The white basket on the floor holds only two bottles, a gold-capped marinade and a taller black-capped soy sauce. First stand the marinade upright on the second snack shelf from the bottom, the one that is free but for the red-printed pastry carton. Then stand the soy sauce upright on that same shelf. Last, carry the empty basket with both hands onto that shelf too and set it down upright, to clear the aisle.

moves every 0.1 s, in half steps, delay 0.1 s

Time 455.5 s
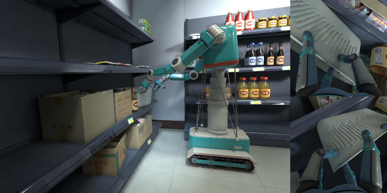C507 R515541708422560481440420491002t500488620i575500622m500503621r424500621e627506700 L490541651449577538562564455000t500507621i583500619m500495623r421500620e565484579

hold
hold
hold
hold
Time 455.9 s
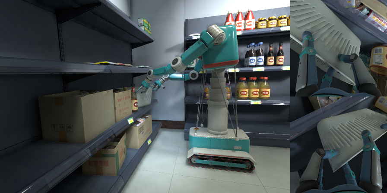C507 R515541708422560481440420491002t500488621i575500622m500503621r424500621e627506700 L489541651449577538563564455000t500507621i583500619m500495623r421500620e565484579

hold
R501496502
R501498502 L501498498
R501500502 L501502498
R504504501 L501504498
R504506501 L501504498
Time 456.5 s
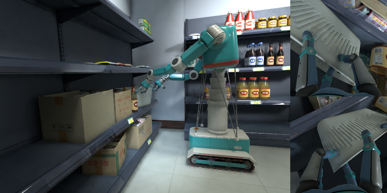C507 R515541708422560481441420491002t500488620i575500622m500503621r424500621e627506700 L489541651449577538562564455000t500507621i583500619m500495623r421500620e565484579

R502496501 L502494499
hold
hold
L501496498
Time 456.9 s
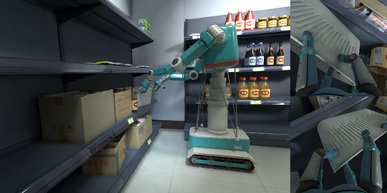C507 R515541708422560481440420491002t500488620i575500622m500503621r424500621e627506700 L489541651449577538562564455000t500507621i583500619m500496622r421500620e565484579

Rm500467462
hold
R504496501500500500500t500510495m500475478 L502496499500500500500t500489494i501500499m500529475r503500501
Rt500502499m500493496 Lt500497499i501500500m500508496r501500500
Rt500499500m500501500 L501496498t500501500m500499500r499500500
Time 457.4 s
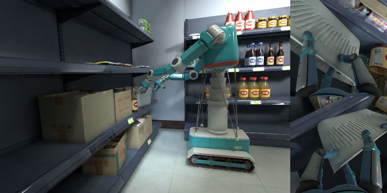C507 R515541708423561481440421491002t500488621i575500622m500503621r424500621e627506700 L490541651449577538563563455000t500507622i582500619m500495623r421500620e565484579

R504498501t500497500m500502500 Lt500502500i501500499m500498500r500500501
R504500501499500502500t500496500m500502499 Lt500503500m500498499r500500501
Rt500493501i503500499m500506499r497500499 Lt500505500i501500499m500494499r499500499
Rt500484502i511500494m500521500r489500494 Lt500516500i508500495m500483499r492500495
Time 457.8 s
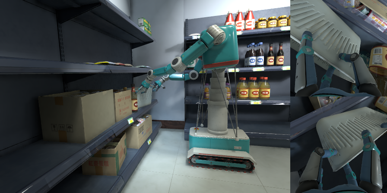C507 R515541709422560481440420491009t500485621i575500622m500507622r424500621e627506700 L489541651449577538563564455005t500510622i582500619m500492623r420500620e565484579

Rt500484502i512500493m500526500r486500492 Lt500522500i511500493m500478500r489500493
Rt500490501i511500493m500518501r486500492 Lt500515501i509500493m500482501r489500493
Rt500498501i510500493r489500492 Li506500495m500490501r491500493
Ri509500493m500502501r493500494 Li505500496m500496500r494500495
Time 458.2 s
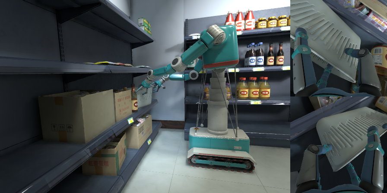C507 R516541709422560481441420491046t500470623i587500615m500529622r410500613e627506700 L489541651449577538563564455044t500530623i591500613m500473623r409500613e565484579

Ri507500494r495500496 Li504500497
R506490495t500497500m500503501 L505490497t500503500m500496500
R522474490 L518472489
R537460481m500502500 L529456479t500502500r499500499
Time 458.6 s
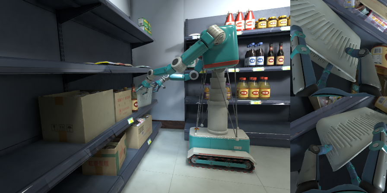C507 R516540708422560481441420491048t500469623i595500609m500531623r403500608e628506700 L490540651449577538563564455049t500531623i596500609m500469623r405500609e565484578

R542456479 L534448475
R539458480 L534448476
R539460482 L531450478
R534462483 L529456479
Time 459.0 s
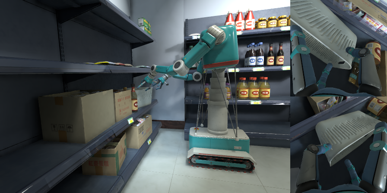C507 R525531704422560481441420491052t500467623i596500609m500532623r404500608e635510697 L497530645449577538563564455052t500533623i596500609m500467623r404500609e567491568

R525472486 L521468485
R517484492 L513480491
R507490498 L507488498
L502494499
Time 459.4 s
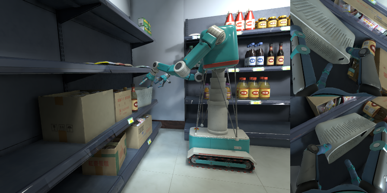C507 R530527702422560481441420491052t500467623i596500609m500532623r404500608e640512696 L501524642449577538563564455052t500533623i596500609m500467623r404500608e567493563

hold
R502498501
hold
hold
R502500501
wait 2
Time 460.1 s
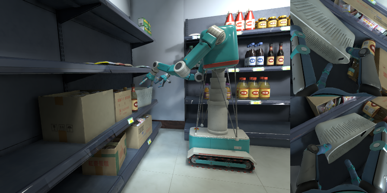C507 R530527702422560481441420491052t500467623i596500609m500532623r404500608e640512696 L501524642449577538563564455052t500533623i596500609m500467623r404500608e567493562

hold
hold
hold
hold
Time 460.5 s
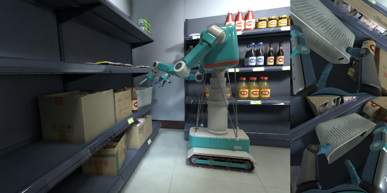C507 R530527702422560481441420491052t500467623i596500609m500532623r404500608e640512696 L501524642449577538563564455052t500533623i596500609m500467623r404500608e567493563

hold
hold
hold
hold
